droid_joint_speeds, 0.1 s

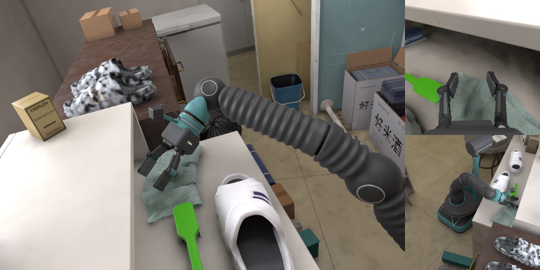R joints -65 29 40 53 81 120, 174 681 918, -57 65 -50, 75 66 0, 60. Torso joints 56. Camera -305 461 1335, 82 15 -55, 5 -98 -19

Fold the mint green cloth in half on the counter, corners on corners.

[0.01, 0.06, -0.13, 0.00, 0.05, 0.06, 0.17, 0.000]
